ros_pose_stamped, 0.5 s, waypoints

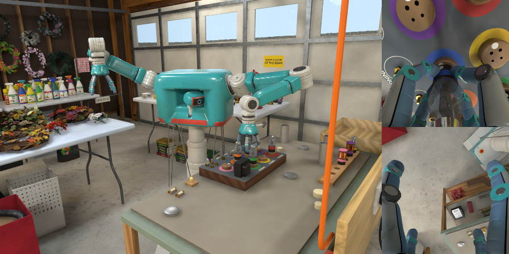R 435 -311 364, 0 0 -100, 0 100 0, 126, tips 0 -73 123, 72 0 123, 0 72 123, -72 0 123. L 312 377 91, 2 1 -100, -6 100 0, 23, tips 0 19 122, 19 0 122, 0 -18 121, -18 0 122. Base. Camera 1529 613 546, -89 -38 -27, -38 92 -4
right_pose: {position: {x: 0.4352, y: -0.3115, z: 0.3645}, orientation: {x: -0.002, y: 1.000, z: 0.002, w: 0.002}}
right_gripper: {position: 0.1261}
right_thumb: {thumb_x: 0.0000, thumb_y: -0.0726, thumb_z: 0.1232}
right_index: {index_x: 0.0724, index_y: 0.0000, index_z: 0.1233}
right_middle: {middle_x: 0.0000, middle_y: 0.0724, middle_z: 0.1233}
right_ring: {ring_x: -0.0724, ring_y: 0.0000, ring_z: 0.1233}
left_pose: {position: {x: 0.3119, y: 0.3767, z: 0.0912}, orientation: {x: -0.029, y: 1.000, z: 0.002, w: 0.010}}
left_gripper: {position: 0.0231}
left_thumb: {thumb_x: 0.0000, thumb_y: 0.0185, thumb_z: 0.1218}
left_index: {index_x: 0.0188, index_y: 0.0000, index_z: 0.1216}
left_middle: {middle_x: 0.0000, middle_y: -0.0180, middle_z: 0.1212}
left_ring: {ring_x: -0.0178, ring_y: 0.0000, ring_z: 0.1220}
base: {forward: 0.0000, left: 0.0000, turn_left: 0.000}

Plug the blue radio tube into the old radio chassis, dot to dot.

right_pose: {position: {x: 0.4376, y: -0.3100, z: 0.3639}, orientation: {x: -0.002, y: 1.000, z: 0.001, w: 0.000}}
right_thumb: {thumb_x: 0.0000, thumb_y: -0.0725, thumb_z: 0.1232}
right_index: {index_x: 0.0723, index_y: 0.0000, index_z: 0.1233}
right_ring: {ring_x: -0.0723, ring_y: 0.0000, ring_z: 0.1233}
left_pose: {position: {x: 0.3125, y: 0.3767, z: 0.0944}, orientation: {x: -0.029, y: 1.000, z: 0.000, w: 0.004}}
left_gripper: {position: 0.0085}
left_thumb: {thumb_x: 0.0000, thumb_y: -0.0148, thumb_z: 0.0957}
left_index: {index_x: -0.0245, index_y: 0.0000, index_z: 0.0808}
left_middle: {middle_x: 0.0000, middle_y: 0.0246, middle_z: 0.0806}
left_ring: {ring_x: 0.0264, ring_y: 0.0000, ring_z: 0.0790}
